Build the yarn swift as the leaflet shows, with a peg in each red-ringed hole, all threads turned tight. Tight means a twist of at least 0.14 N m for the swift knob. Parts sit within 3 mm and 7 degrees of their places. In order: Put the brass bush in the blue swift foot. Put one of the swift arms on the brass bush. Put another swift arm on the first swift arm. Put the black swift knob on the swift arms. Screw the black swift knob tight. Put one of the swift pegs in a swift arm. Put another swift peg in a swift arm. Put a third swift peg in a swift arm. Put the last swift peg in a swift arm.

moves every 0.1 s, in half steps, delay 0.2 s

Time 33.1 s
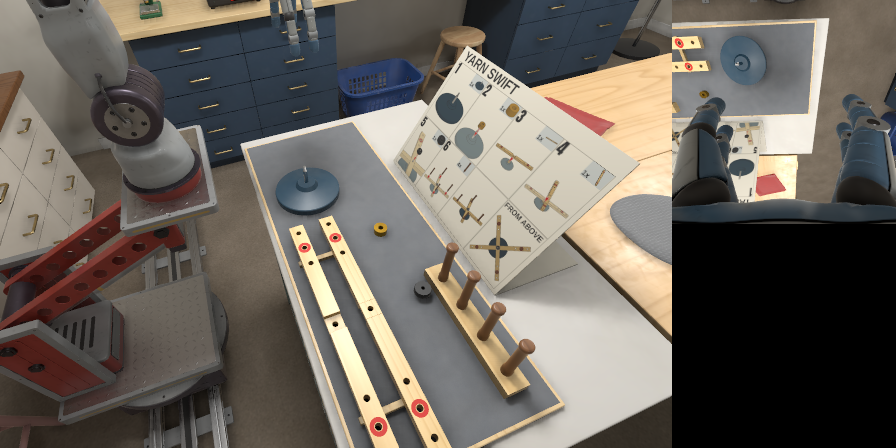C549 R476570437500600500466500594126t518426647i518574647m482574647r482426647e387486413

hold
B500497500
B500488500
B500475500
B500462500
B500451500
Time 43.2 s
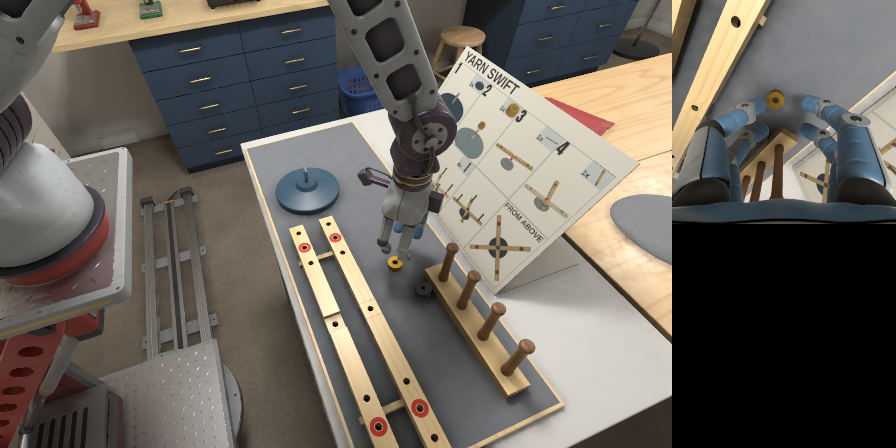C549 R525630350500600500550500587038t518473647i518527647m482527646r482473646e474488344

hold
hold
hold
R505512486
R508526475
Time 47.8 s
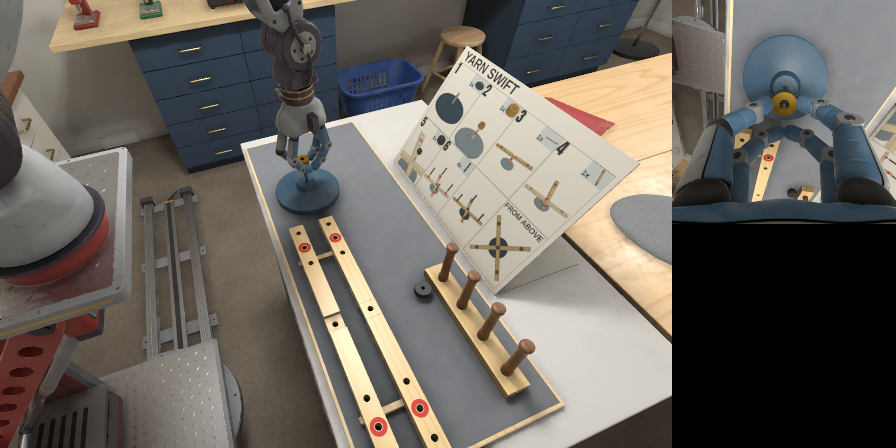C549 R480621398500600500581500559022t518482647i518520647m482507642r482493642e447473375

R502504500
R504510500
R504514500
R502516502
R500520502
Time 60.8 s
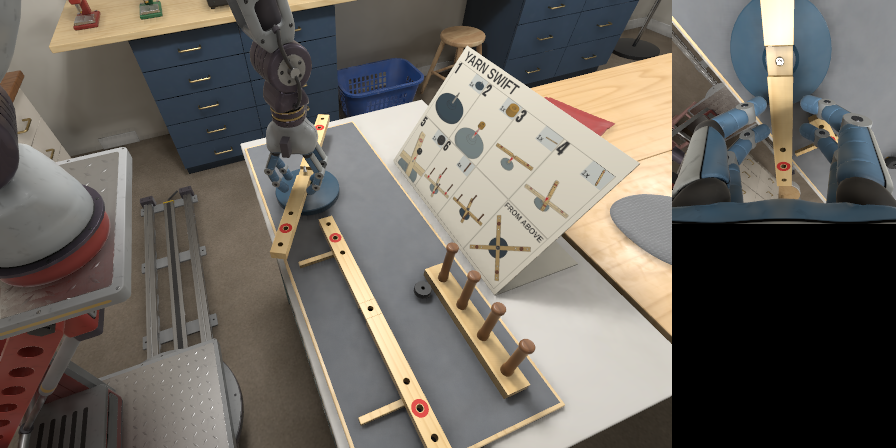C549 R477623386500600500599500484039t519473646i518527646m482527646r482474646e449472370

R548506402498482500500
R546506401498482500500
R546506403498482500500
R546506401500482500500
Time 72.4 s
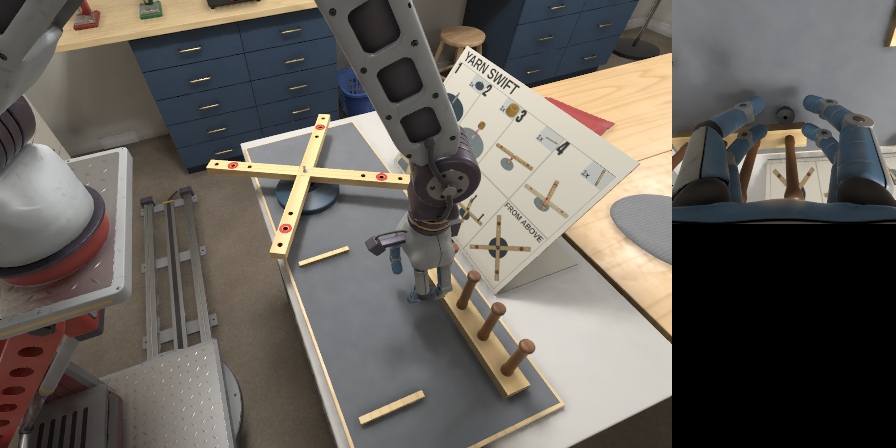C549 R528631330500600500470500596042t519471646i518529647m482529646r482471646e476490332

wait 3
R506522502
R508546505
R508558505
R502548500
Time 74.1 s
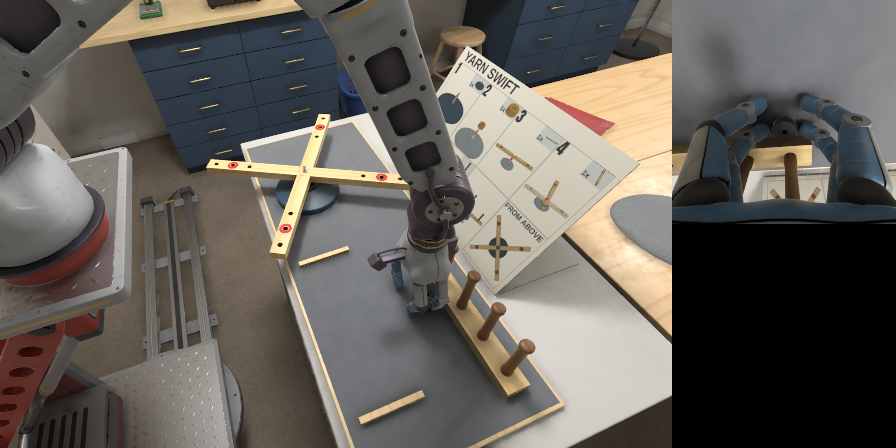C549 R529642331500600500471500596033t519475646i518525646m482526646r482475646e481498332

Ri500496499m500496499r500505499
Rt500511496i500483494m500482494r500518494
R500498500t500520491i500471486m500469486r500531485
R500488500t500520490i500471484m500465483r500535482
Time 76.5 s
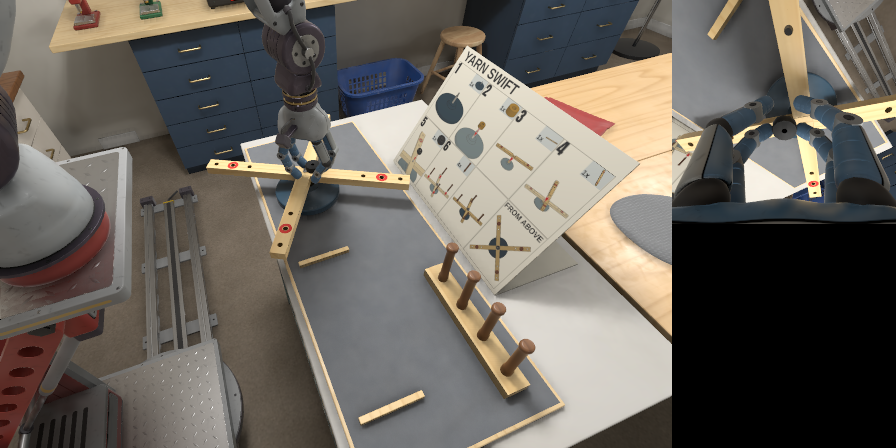C549 R481619393501600500406501533021t519482647i518519646m482521647r482479647e447471370

hold
Rm500486495r500514495
R502500500
Rm500485495
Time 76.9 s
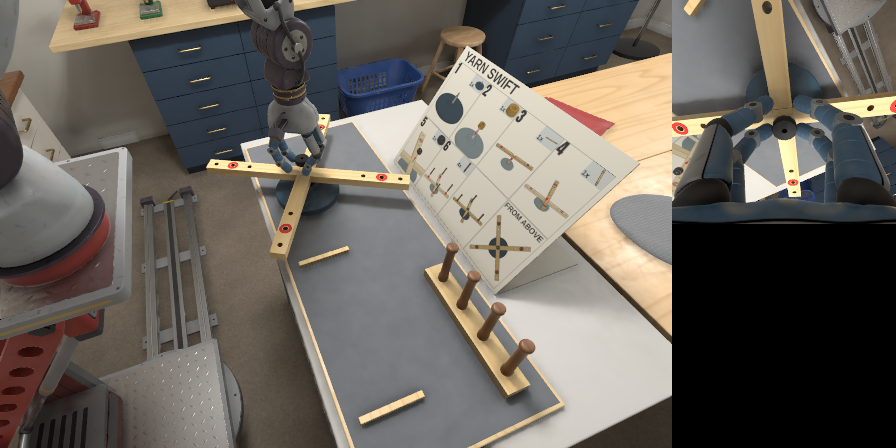C549 R476620398500600500404500527021t519482647i518519646m482521647r482479647e445471375

Rr500515495
Rm500484495
Rr500516495
Rr500516494
Rm500483494
Rr500517494
R500504502m500482494
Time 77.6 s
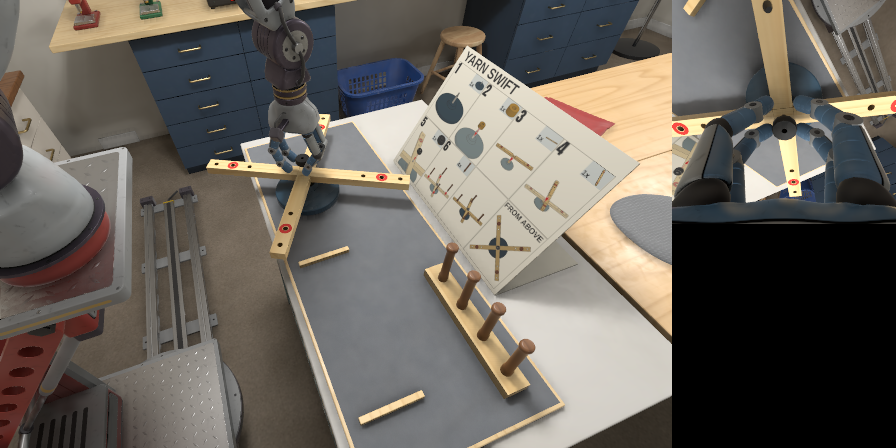C549 R477620398500600500404500527021t519482647i518519646m482521647r482479647e445471375

R504508506r500517494
R503512508m500481494r500518494
R502512504
R500512502
R500512500m500480493r500519493
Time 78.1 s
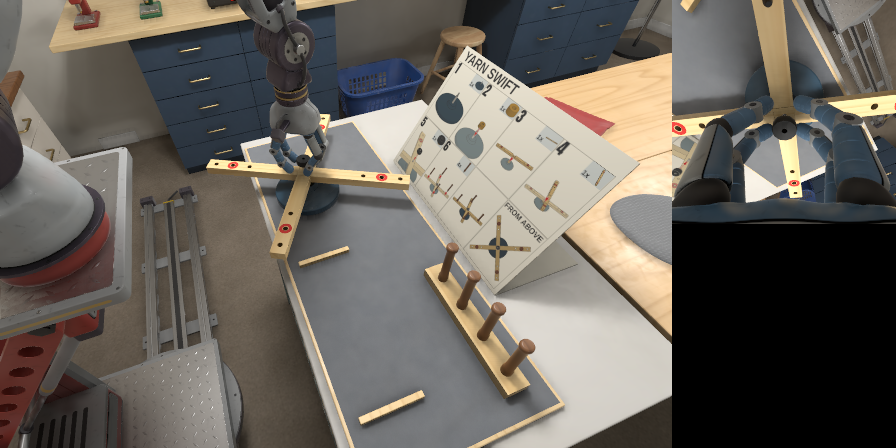C549 R477622399500600500404500527021t519482647i518519646m482521647r482479647e446472376

R500510500
R500508500r500520493
R502506500m500479493
Rm500479492
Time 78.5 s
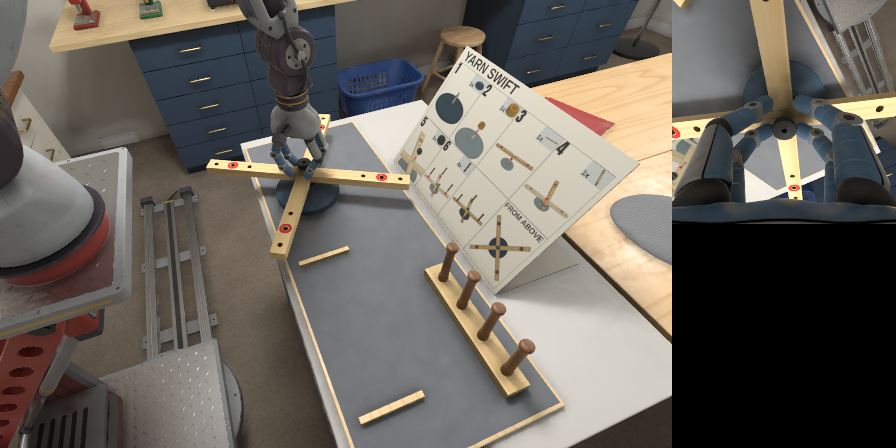C549 R477624399500600500404500527021t519482647i518519646m482521647r482479647e447474377

Rr500521492
Rm500478492
hold
R500504500500504500500r500521492
R496504502500530500500m500477491r500522492
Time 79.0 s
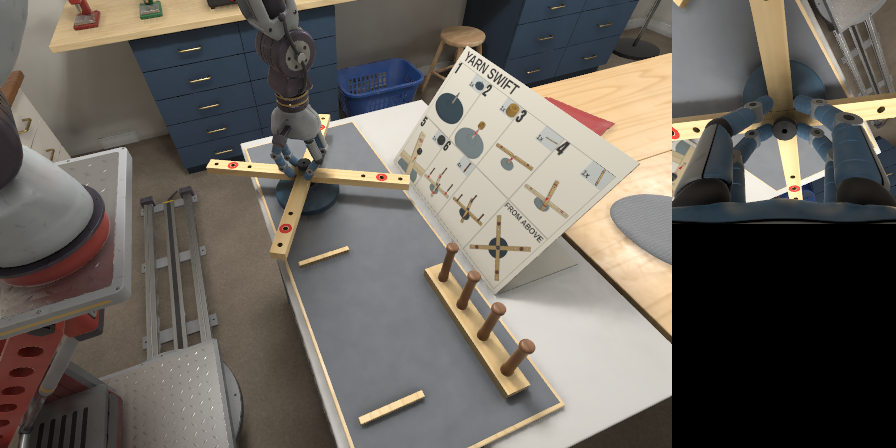C549 R477624399500600500404500527021t519482647i518519646m482521647r482480647e448474377

R494504504500562500500
R489504507498592500500
R489502511498610500500m500476491
R491502513500618500500r500523492
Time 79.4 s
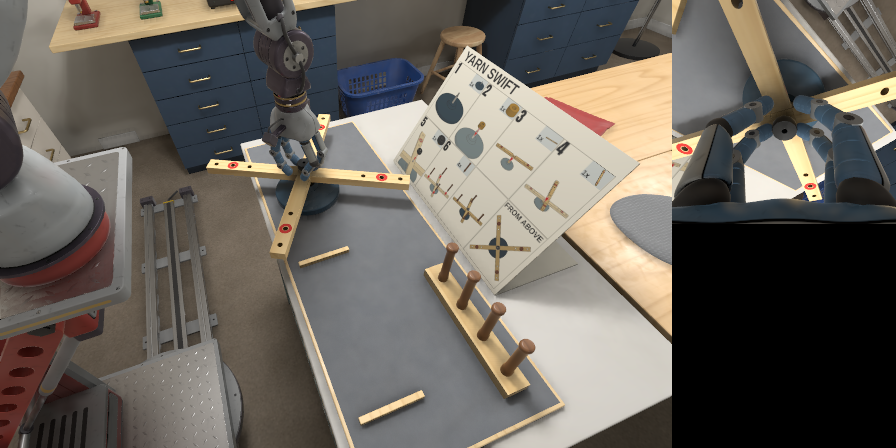C549 R476625399500600501415500552021t519482647i518519646m482521647r482480647e447474378

R493504515500620500500
R497504516500620500500r500524491
R499502516500620500500
R503502516500618500500m500476490
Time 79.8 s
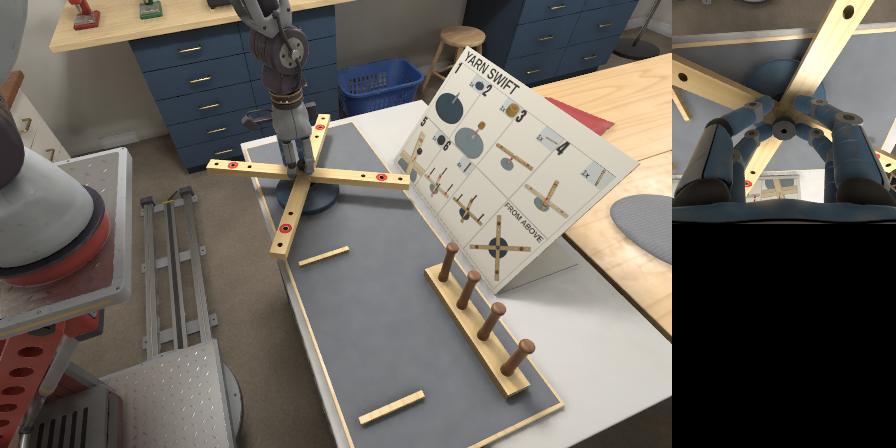C549 R474625402500600500479500598021t519482647i518519646m482520647r482479647e446474379

R505502516500618502500r500525490
R509502515500620502500
R511502513500620500500r500526490
R513502509500620500500m500475490
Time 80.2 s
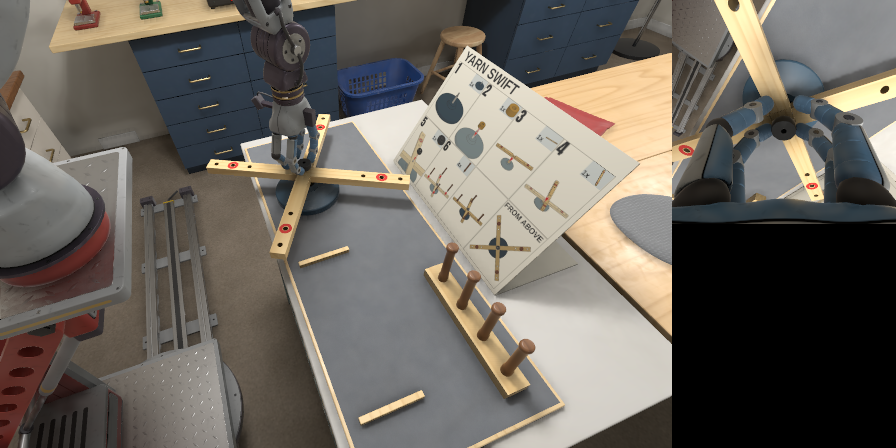C549 R475624405500600500557500582021t519482647i518519646m482520647r482479647e445475381

R515502507502618500500r500527489
R516502505502620500500
R516502501500620498500
R516502499500620500500r500528489
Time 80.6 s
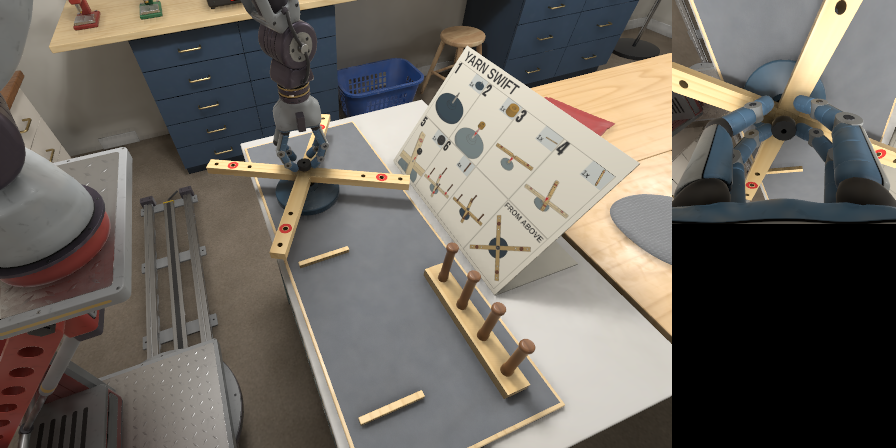C549 R477624406499600500599501515021t519482647i518519646m482520647r482479647e446476381

R514502495500618500500r500528488
R515502493500618500500m500474489r500528488
R513502491500620498500r500529488
R509502489500620498500m500473489
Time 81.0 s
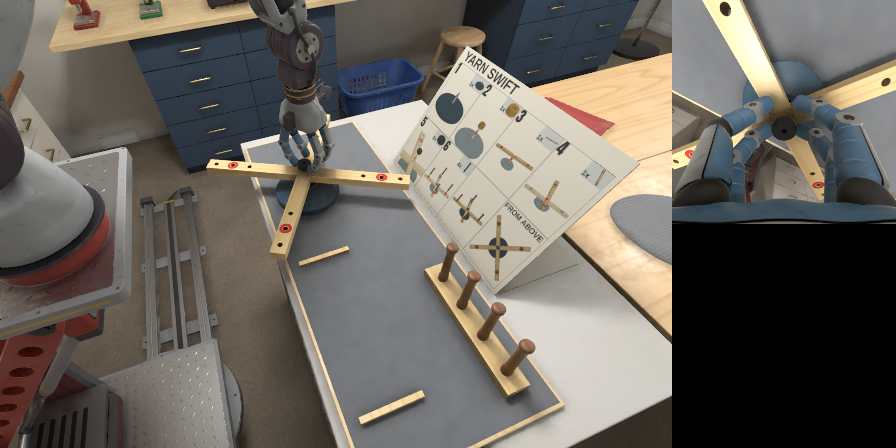C549 R480625405499600500578500438021t519482647i518519646m482520647r482479647e448476381

R507500487500620498500
R503502486500620500500r500529487
R501502486500618500500m500472488
R499500488500606500500r500529487
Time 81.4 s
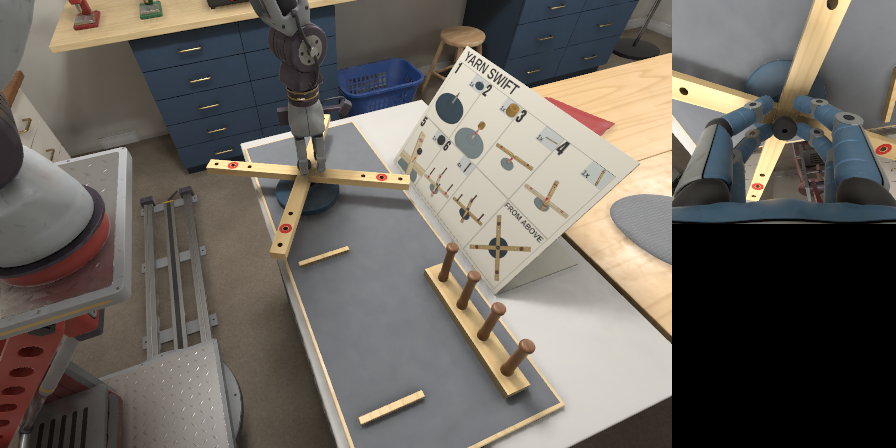C549 R482624403500600500508500400021t519482647i518519646m482521647r482480647e449476379

R497500490500588498500
R498500494500556498500m500471487r500529487
hold
Rm500470487
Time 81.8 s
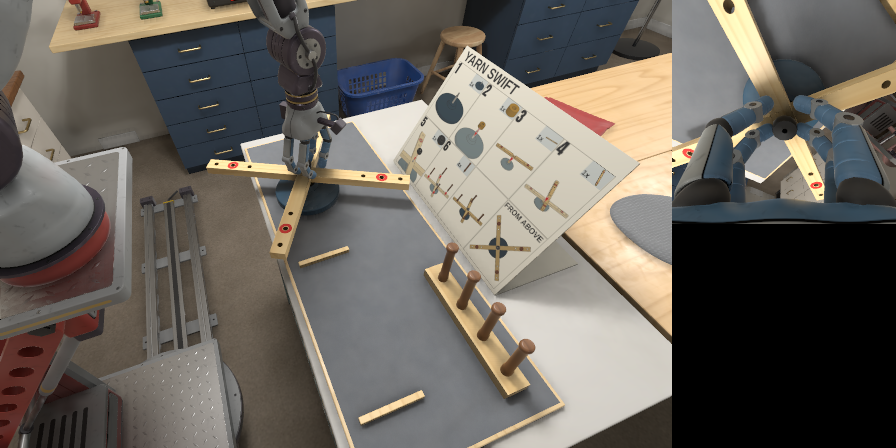C549 R481625400500600500443500418021t519482647i518519646m482521647r482480647e449476378

Rr500530487
Rm500470486r500530486
Rt500497499i500503500m500473487r500527487
Rt500493499i500507500m500476488r500523488
Rt500490500i500510500m500481490r500518490
Rm500483490r500515491
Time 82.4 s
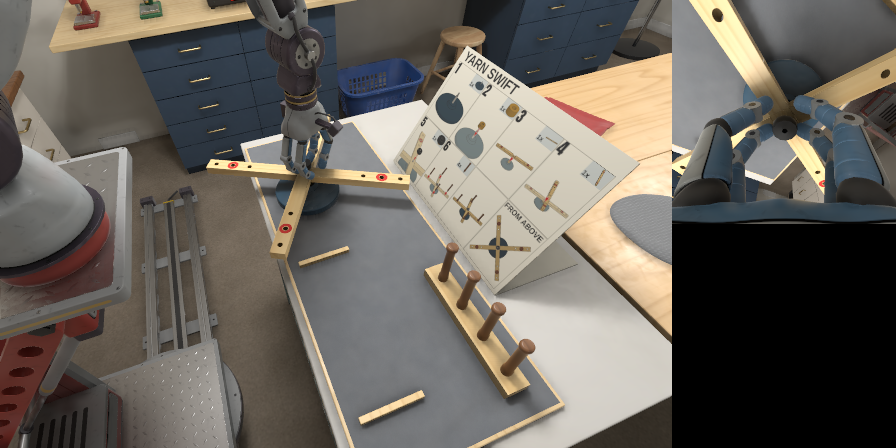C549 R481625400500600500440500420024t519480646i518520646m482521647r482480647e449476378

Ri500505500m500484491r500514492
Rm500485493r500512493
Rm500487494r500511495
Rm500488495r500509496
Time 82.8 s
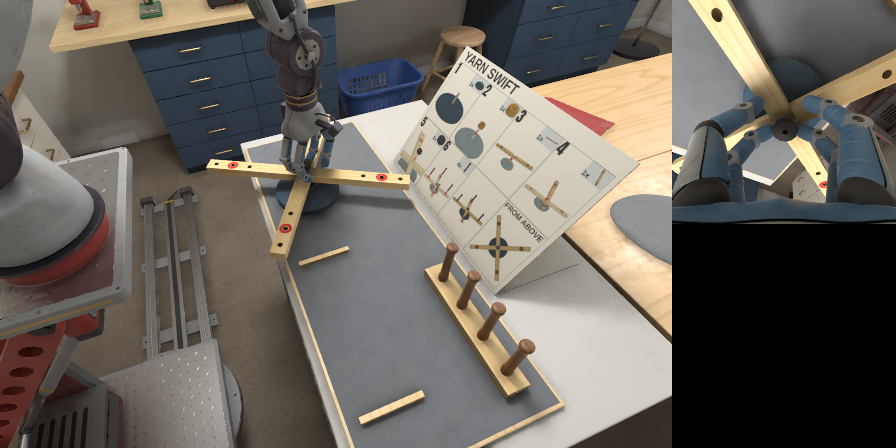C549 R481625400500600500440500420042t519471647i518529647m482522644r482480644e449476378

Rm500490496r500508497
Rm500491497r500506498
Rm500492498r500504498
Rm500493498r500503499
R500498500m500494499r500501500
R498498502m500496499r500500501
R487498509m500497500r500498501
R474500518m500498500r500497501
R466500525m500499500r500494501
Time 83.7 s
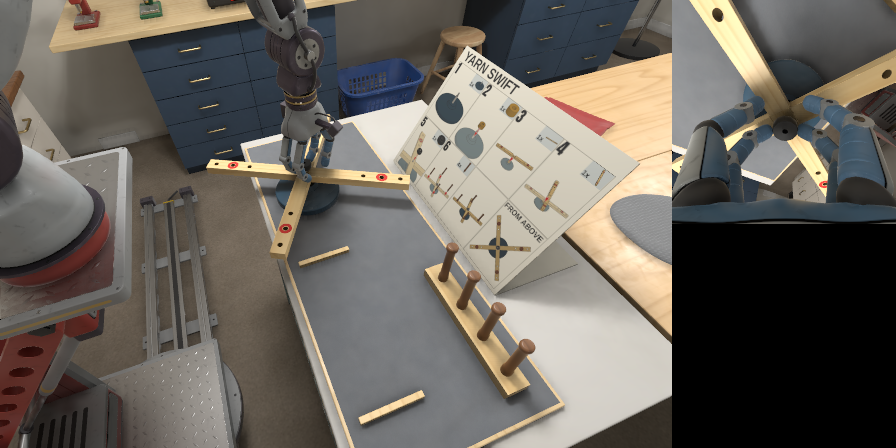C549 R481625401501600500440500420042t519471647i518529647m482523645r482478645e449476378

R468502524m500505501r500494501
R481500515m500508502r500495501
hold
R498500500
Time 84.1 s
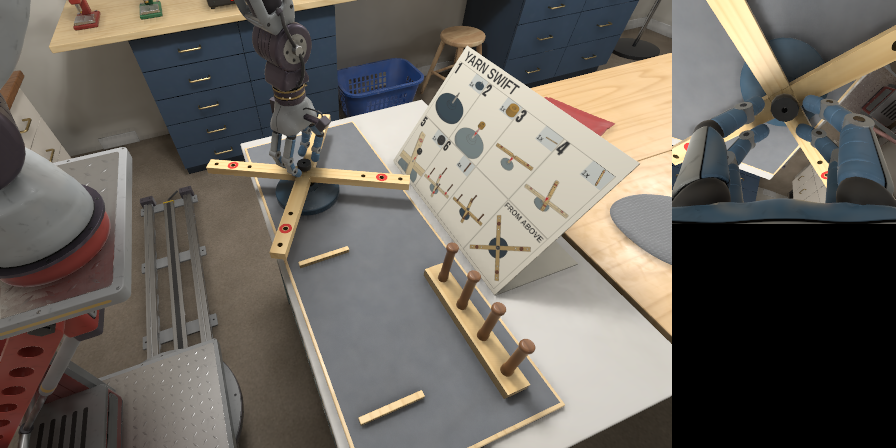C549 R475625405501600500440500420042t519471647i518529647m482523645r482473646e446475381

Rm500502500
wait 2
R500500500500498500500
R500500500500496500500
hold
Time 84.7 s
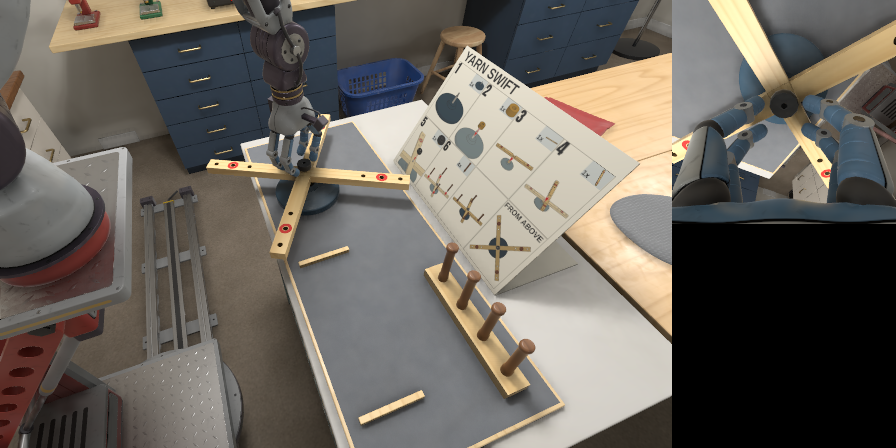C549 R474625405500600500440500420042t519471647i518529647m482529647r482471646e445475381

R500500500500492500500
R498500496500464500500
R495500490500428500500
R495500484500400500500
